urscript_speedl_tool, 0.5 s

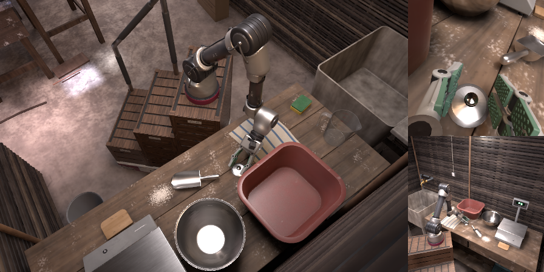R 94 1191 546, -50 59 -63, -78 1 63, 50. Camera 1233, -4 86 51, 100 5 0

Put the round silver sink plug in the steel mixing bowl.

speedl(in_tool([0.000, -0.001, -0.001, 0.00, 0.00, 0.00]), a=5)
rq_move(228)
